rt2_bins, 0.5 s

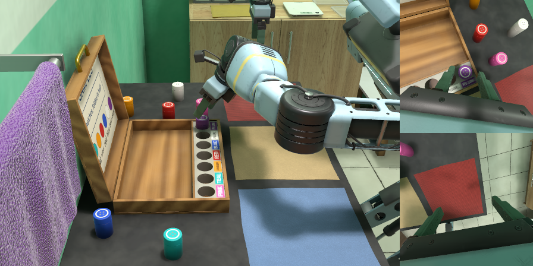R 412 -384 173, 0 0 -100, 0 -100 0, 110. L 584 -100 93, 41 -28 -87, -56 -83 0, 52. Base. Camera 623 975 680, -2 -85 -53, -100 2 0

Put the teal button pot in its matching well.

0 128 128 128 128 128 128 0 132 173 142 128 128 143 126 128 128 128
